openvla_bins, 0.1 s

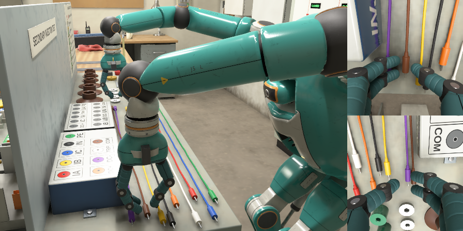R -213 -83 1149, 1 94 34, -97 9 -22, 16, tips 0 -17 145, 12 16 147, -12 16 147. L -54 165 599, 1 94 34, 97 -9 22, 16, tips 0 17 146, 12 -15 146, -12 -16 147. Base. Camera 1189, 1 -94 -34

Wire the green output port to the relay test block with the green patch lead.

137 126 131 128 127 130 33 128 128 128 128 128 128 128 128 128 128 122 126 128 128 128 34 128 128 128 128 127 128 128 128 128 128 128 128
